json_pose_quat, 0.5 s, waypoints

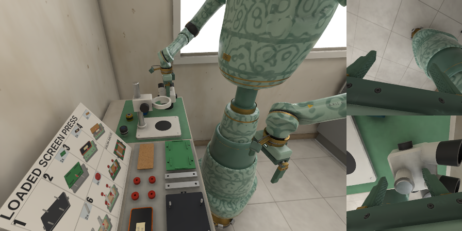R 348 -255 881, 0 0 -100, -13 -99 0, 72. L 138 338 848, 0 0 -100, 0 -100 0, 110. Base. Camera 536 637 1340, -20 -80 -57, -97 25 -2
{"right": {"position": [0.348, -0.255, 0.881], "rotation": [0.001, -0.998, 0.063, 0.002], "gripper": 0.072}, "left": {"position": [0.138, 0.338, 0.848], "rotation": [0.000, -1.000, 0.000, 0.000], "gripper": 0.110}, "base": [0.000, 0.000, 0.000]}

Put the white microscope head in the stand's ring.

{"right": {"position": [0.348, -0.255, 0.882], "rotation": [0.001, -0.998, 0.063, 0.001], "gripper": 0.002}, "left": {"position": [0.138, 0.338, 0.847]}}
